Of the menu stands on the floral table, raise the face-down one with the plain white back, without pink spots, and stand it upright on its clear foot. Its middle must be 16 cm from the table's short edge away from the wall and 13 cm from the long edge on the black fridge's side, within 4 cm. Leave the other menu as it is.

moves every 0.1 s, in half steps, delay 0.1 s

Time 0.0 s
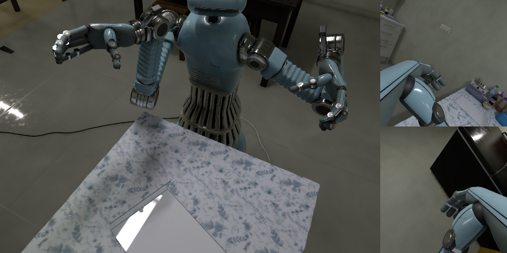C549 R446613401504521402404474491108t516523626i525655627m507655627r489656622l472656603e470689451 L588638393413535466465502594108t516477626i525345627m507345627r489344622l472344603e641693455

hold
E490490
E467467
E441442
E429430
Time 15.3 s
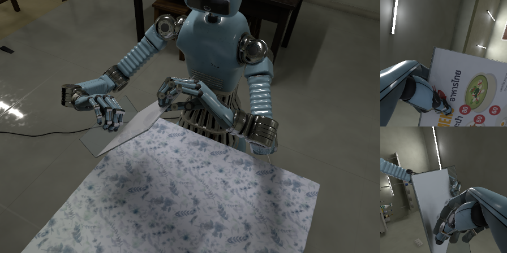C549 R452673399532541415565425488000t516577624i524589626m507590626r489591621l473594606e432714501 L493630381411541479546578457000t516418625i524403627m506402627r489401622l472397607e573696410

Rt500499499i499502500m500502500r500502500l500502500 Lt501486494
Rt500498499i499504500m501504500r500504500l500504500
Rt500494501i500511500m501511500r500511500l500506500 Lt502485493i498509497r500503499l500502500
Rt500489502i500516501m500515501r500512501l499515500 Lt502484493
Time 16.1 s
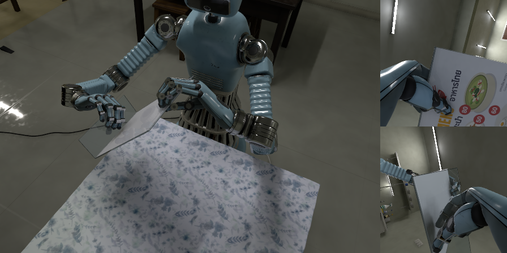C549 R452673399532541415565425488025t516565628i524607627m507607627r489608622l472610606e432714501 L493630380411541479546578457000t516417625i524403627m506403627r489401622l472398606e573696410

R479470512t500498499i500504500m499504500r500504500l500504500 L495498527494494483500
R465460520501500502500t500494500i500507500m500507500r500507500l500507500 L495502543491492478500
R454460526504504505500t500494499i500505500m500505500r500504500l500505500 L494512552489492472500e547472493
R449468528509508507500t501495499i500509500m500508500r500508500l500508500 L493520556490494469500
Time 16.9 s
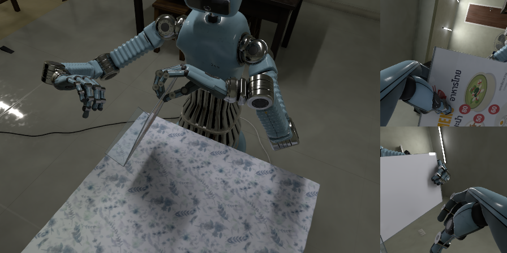C549 R434663407524550417568430478054t516554628i525624628m506625627r489625623l472628607e422702508 L491638397434566464574550455000t516417625i525403626m507403626r489402622l472398606e587686407

R458502518506504504500t500497500r500503500l500502500e487482516 L495532536491494471500
R469502514503504503500 L497528525491494476500
R480500510 L498524516492496479500
L497516510494496485500
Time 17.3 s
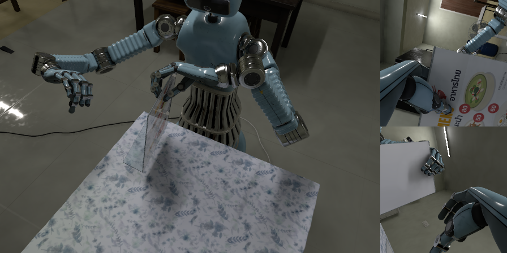C549 R424664412519554418569434472064t516549628i525629628m506629627r489630623l472633607e419698512 L490646405452576456586528457000t516417625i525403626m507403626r489402622l472399606e590677406

L498508505496498491500
L501502502
R501500502501500502500
hold
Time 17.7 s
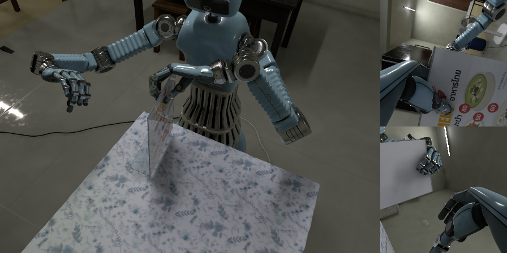C549 R423664412519555418569434472064t516549628i525629628m506629627r489630623l472633607e418698512 L490649406460578453588520457000t516417625i525403626m507403626r489402622l472399606e590674405

hold
L501498502
hold
L501496504
hold
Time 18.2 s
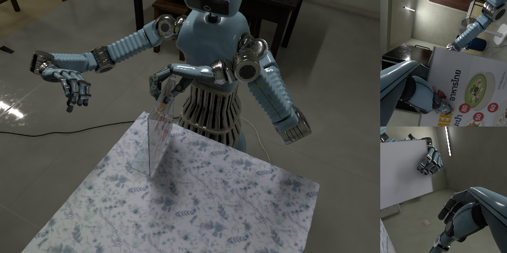C549 R423664412519555419570434472064t516549628i525629628m506629627r489630623l472633607e418698512 L490649406460578453588520457000t516417625i525403626m507403626r489402622l472399606e590674405

hold
L501498502
hold
hold
L503502501
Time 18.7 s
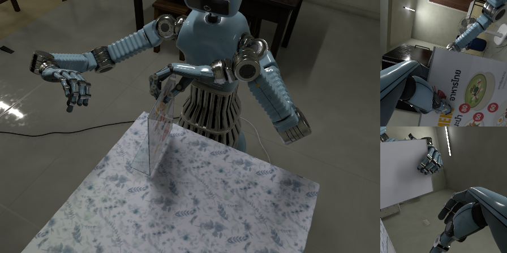C549 R423664412519555419570434472064t516549628i525629628m506629627r489630623l472633607e418698512 L490649406460578453588520457000t516417625i525403626m507403626r489402622l472399606e590674405

L503506501
L504508499
L504508499
L504508500
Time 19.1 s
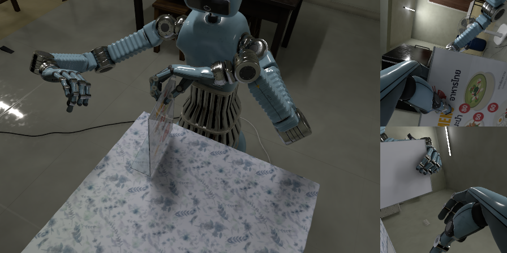C549 R423664412519555419570434472064t516549628i525629628m506629627r489630623l472633607e418698512 L491650406459578453588520457000t516417625i525403626m507403626r489402622l472399606e590675405

L503508501
L503510501
L503510501
L502508499
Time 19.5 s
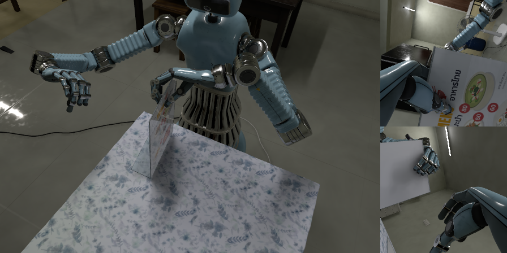C549 R423664412519555419570434472064t516549628i525629628m506629627r489630623l472633607e418698512 L491652406459578453588520457000t516417625i525403626m507403626r489402622l472399606e592677406

L500508500
L501510502
L501514502t502485493i498511496r500502501l500502500
L500500500500500500500
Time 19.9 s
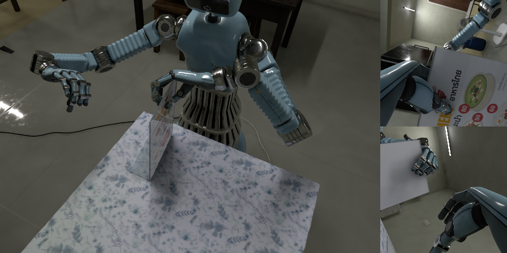C549 R423664412519555419570434472064t516549628i525629628m506629627r489630623l472633607e418698512 L491654405459578453588520457000t516417625i525403626m507403626r489402622l472399606e592678406

L500498500501500497500
hold
Lr500503499l500502500
hold
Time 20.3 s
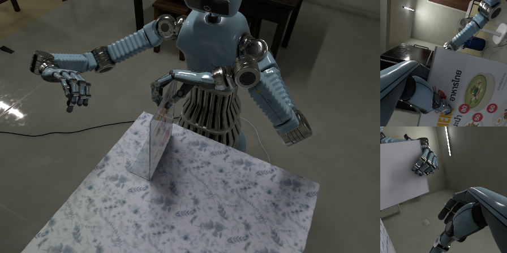C549 R423664412519555419570434472064t516549628i525629628m506629627r489630623l472633607e418698512 L491654405460578452588520457000t516417625i524403626m507403626r489402623l472400606e592678406

hold
L485498506499500496500
L468498510498500490500
L453500516497500486500
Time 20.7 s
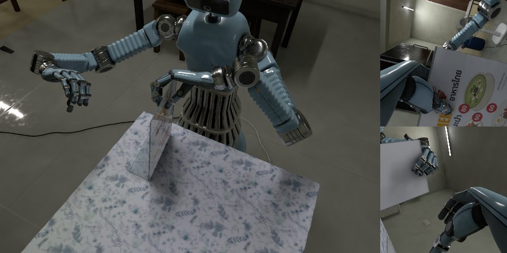C549 R423664412519555419570434472064t516549628i525629628m506629627r489630623l472633607e418698512 L490654406461578452589519457000t516417625i524403626m507403626r489403622l472401607e591677406

L443504519495500482500
L443506519494500483500
L447510518494500485500
L460510513498500488500
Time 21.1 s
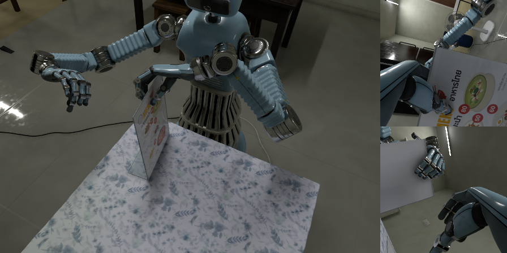C549 R423664412518555419570434471064t516549628i525629628m506629627r489630623l472633607e418698513 L479654409471581449590505457000t516417625i524403626m507403626r489403622l472401607e578667402

L472510511499500492500
L485508506
hold
hold
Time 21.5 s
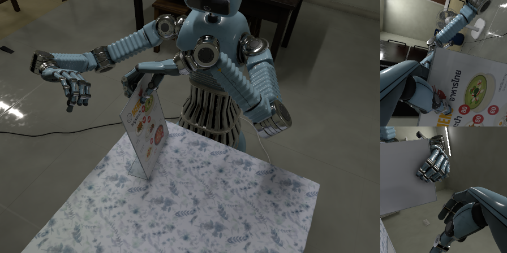C549 R423664412519555419570434472064t516549628i525629628m506629627r489630623l472633607e418698512 L472655411477582447590498457000t516417625i524404626m507403626r489403623l472400607e570663401

hold
L500500500500500500500
hold
hold
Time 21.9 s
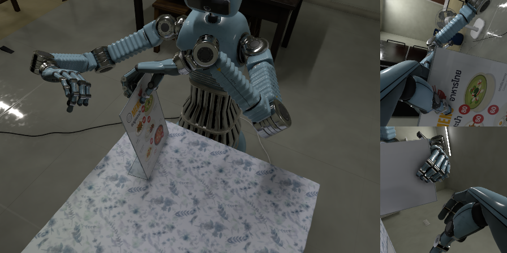C549 R423664412519555419570434472064t516549628i525629628m506629627r489630623l472633607e418698512 L472655411477582447590497457000t516417625i524404626m507403626r489403623l472400607e569662401

hold
L500500500500500500500
hold
hold
hold
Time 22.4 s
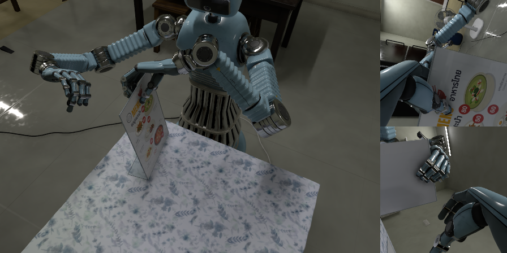C549 R423664412519555419570434472064t516549628i525629628m506629627r489630623l472633607e418698512 L472655411478582447590496457000t516417625i524404626m507403626r489403623l472400607e569662401

Lt503485494i499510497
Lt501493497i499505498m500502499r500501500l500501500
Lt500500499i499500500m500499500r500499500l500499500
Lt500503500i500498500m500498500r500498500l500497500
Lt500505500i500496500m500496500r500496500l500496500
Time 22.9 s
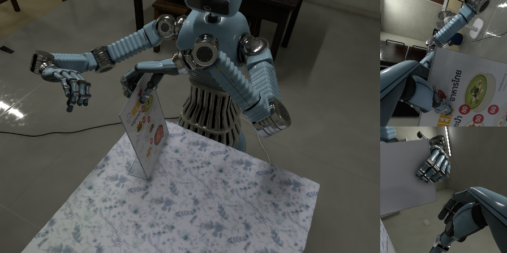C549 R423664412519555419570434472064t516549628i525629628m506629627r489630623l472633607e418698512 L472655411478582447590497457000t516418625i524403626m507403626r489402623l472400607e569662401

Lt500509502i500488500m500488500r500490500l499488499
Lt500511502i500487501r500489500l500488499
Lt500512501i501492500l501492499
Lt500504500i501499501m500499501l501499500
